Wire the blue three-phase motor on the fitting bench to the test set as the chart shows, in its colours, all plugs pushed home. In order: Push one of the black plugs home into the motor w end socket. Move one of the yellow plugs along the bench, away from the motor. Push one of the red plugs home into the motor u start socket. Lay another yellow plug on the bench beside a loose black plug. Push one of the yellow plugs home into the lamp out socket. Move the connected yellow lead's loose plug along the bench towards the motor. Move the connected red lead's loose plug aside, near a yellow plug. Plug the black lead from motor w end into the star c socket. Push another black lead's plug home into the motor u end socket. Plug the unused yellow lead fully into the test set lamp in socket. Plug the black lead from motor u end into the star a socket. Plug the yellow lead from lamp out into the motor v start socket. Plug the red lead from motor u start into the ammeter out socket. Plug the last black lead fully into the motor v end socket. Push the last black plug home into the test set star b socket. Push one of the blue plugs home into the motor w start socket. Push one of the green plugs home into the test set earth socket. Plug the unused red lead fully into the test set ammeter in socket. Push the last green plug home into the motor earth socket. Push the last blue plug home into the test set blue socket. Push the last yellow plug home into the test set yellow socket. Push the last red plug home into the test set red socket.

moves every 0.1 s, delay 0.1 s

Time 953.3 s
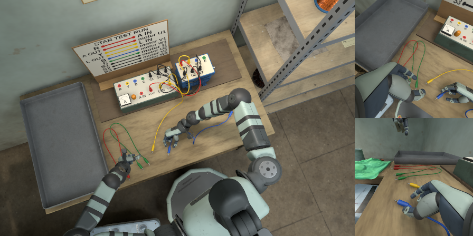C577 R489856296489571430401500516014t512521604i512558605m506536562r492534555e562767330 L452814278565565538574435484018t513482604i512439606m505464562r492466555e423727202

R499510494
R500508497r500500501
R501505498
hold
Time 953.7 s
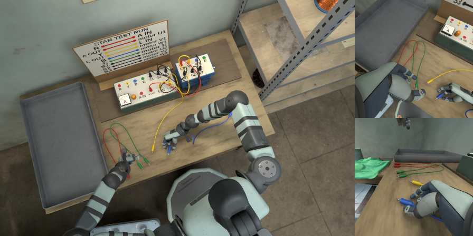C577 R488860294488571430401500517011t513523604i513557605m505536562r492534556e560771329 L452814278565565538574435484018t513482604i512439606m505464562r492466555e423727202

Rt499499500
hold
R501501499500500500500t499501500i500499500
Rt499504500i500496500
R502502499
Rt499504500i500496500
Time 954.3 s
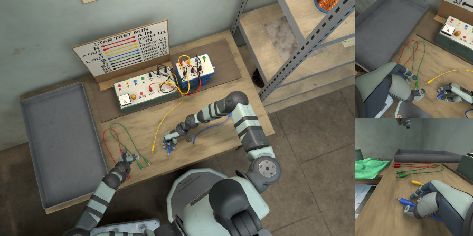C577 R488860294488571430401500517011t514523604i513556605m505536562r492534556e560771329 L452814278565565538574435484018t513482604i512439606m505464562r492466555e423727202

Rt499504500i500495500
Rt499504500i500495500
Rt499504500i500494500
Rt499505500i501493500
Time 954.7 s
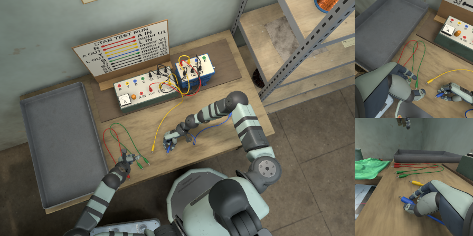C577 R488860294487571430401500517005t514527605i513553606m505536562r492534556e560771329 L452814278565565538574435484018t513482604i512439606m505464562r492466555e423727202

Rt499501500i500495500
Rt499508497i501491496m500500499r500500499
Rt500515494i502484493m501500498r500500497
Rt501520492i503479490m501500497
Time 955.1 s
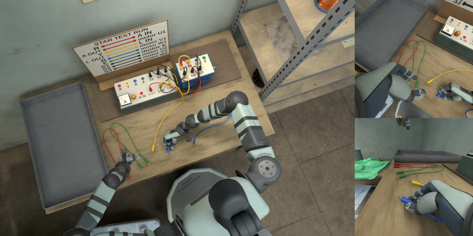C577 R488860294487570430402499517002t514528605i513550607m505536562r492534556e560771329 L452814278565565538574435484018t513482604i512439606m505464562r492466555e423727202

Rt501520492i503481492
Rm500500497r500500498
Ri500480491m500500497r500500498
R501501499t501518493r500500498
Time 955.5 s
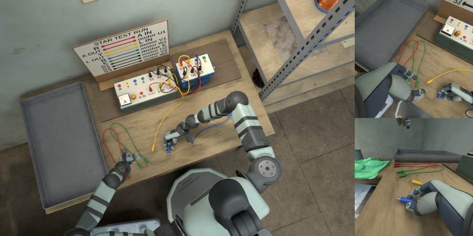C577 R488860294488570430401500517000t514530604i520548606m506536559r492534553e560771329 L452814278565565538574435484018t513482604i512439606m505464562r492466555e423727202

Rt502518493m500500497r500500498
hold
Ri504481492m500500497r500500498
hold
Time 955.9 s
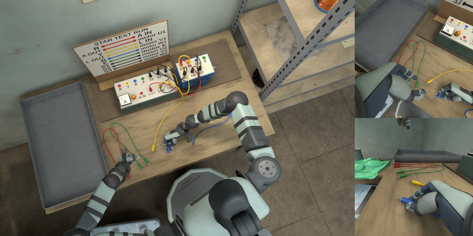C577 R488860294488570430401500517000t513530604i513549605m506536555r492534550e560771329 L452814278565565538574435484018t513482604i512439606m505464562r492466555e423727202

hold
R502491499502500500500m500501499r500501499
R502478500504499500500
R503462502508497502500t503516494i503483493m500501499e509464507
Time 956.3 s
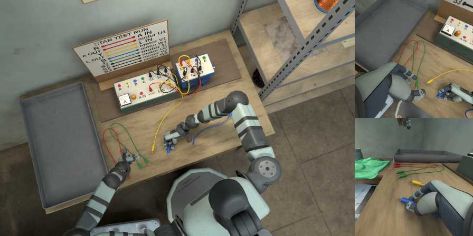C577 R488859294488571431401500517000t513530604i513549606m506537553r492534549e560770329 L452814278565565538574435484018t513482604i512439606m505464562r492466555e423727202

R506452504512495503500t503514495i503485494r500501499 L501499499
R509448509514494503500t503512496i502487495
R513452515514495503500t503514495i503485494
R515455521514495503500t503517494i503483493r499501499
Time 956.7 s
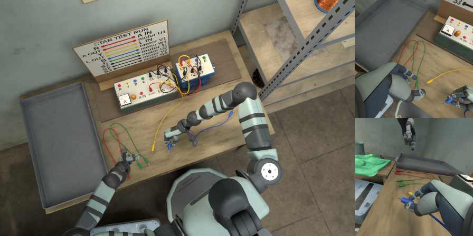C577 R490840296489581443401494511001t514529604i513549606m506538552r492535547e565750331 L452814278565565538574435484018t513482604i512439606m505464562r492466555e423727202

R517459525514494502500t502519492i503482492
R519462529514494502500t502520492i503481491
R520465531513494503500
R521467532513494503500t505519492i498481491
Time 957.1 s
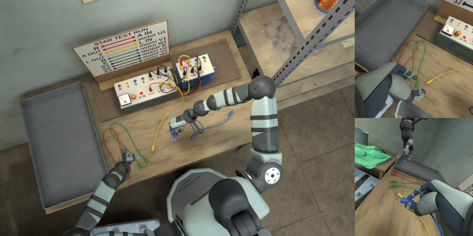C577 R497822308489591461401489501000t512530604i519548606m506538552r491536547e576731328 L452814278565565538574435484018t513482604i512439606m505464562r492466555e423727203

R521469534514494503500e528479488
R521471536515495503500
R521474537514495503500t507516494i500484493
R521475539514494503500t507511497i498490496
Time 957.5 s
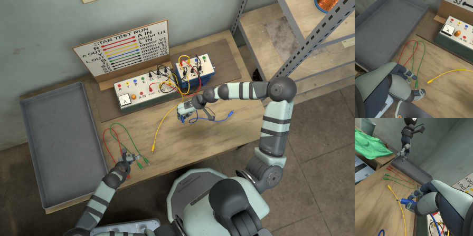C577 R506809324487597480402485489000t511530604i517548605m506538552r491536547e589721323 L452814278565565538574435484018t513482604i512439606m505464562r492466555e423727202

R520477540514494502500t506509497i499492497
R520478541514495502500i501493498
R519480541514495503500t500510497
R519482542515495503500t499509497
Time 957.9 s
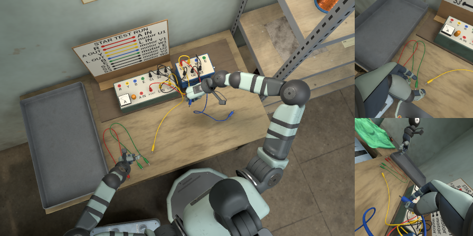C577 R515799343484599500404484478001t517529604i513549605m506538552r491536547e596716318 L452814278565565538574435484018t513482604i512439606m505464562r492466555e423727202

R519484543515495503500
R518485544514494503500i502491497
R517488544514495503500
R515492546514495503500
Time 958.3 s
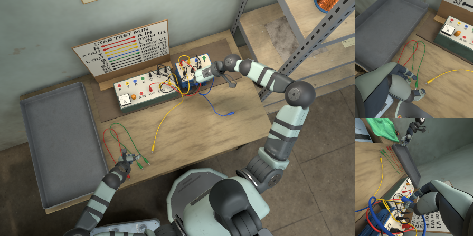C577 R523791363478596519407486466001t517530604i513550606m506538552r491536547e599716317 L452814278565565538574435484018t513482604i512439606m505464562r492466555e423727202

R514495547515495503500t498508498
R511501547515495503500t498509497i501490496
R509508547515495503500
R505519542514495503500t500512496i501488496
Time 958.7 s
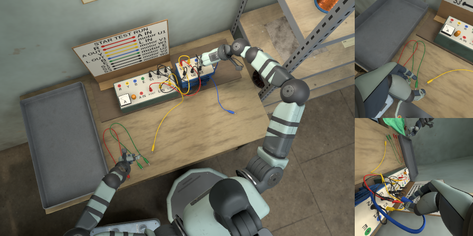C577 R529789385472588538411490456001t515529604i514549605m506538552r491536547e597722322 L452814279565566538574435485018t513482604i512439606m505464562r492466555e423727202

R501529536514495503500t500514495i502487495
R499536523513495503500t501516494i503485494
R499538510512496503500t501518493i503483493
R500531502509497502500t501519492i503481492
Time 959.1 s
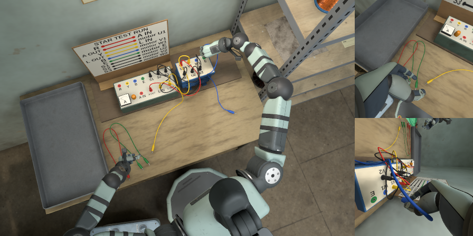C577 R530801401465578552415497448001t515530604i513549605m506538552r491536547e591739329 L452814279565566538574435485018t513482604i512439606m505464562r492466555e423727202

R500522499506498501500t500513495i502487495
R499511498504499501500t500508497i501492497
Rt499508498i500490497
hold
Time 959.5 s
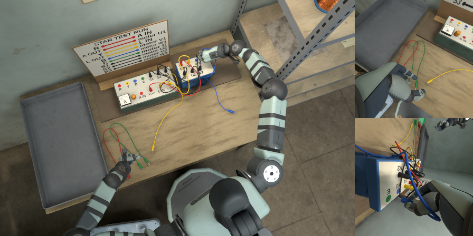C577 R530812402461571558417500444001t515530604i514549605m506538552r491536547e590746331 L452814279565566538574435484018t513482604i512439606m505464562r492466555e423727202

Ri501490497
hold
hold
hold
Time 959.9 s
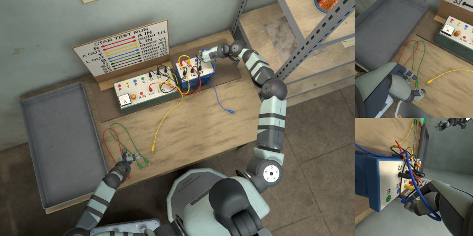C577 R529812402461571559417500445001t514529605i513549606m506538552r491536547e590746331 L452814279565566538574435485018t513482604i512439606m505464562r492466555e423727202

hold
R500498497
hold
hold
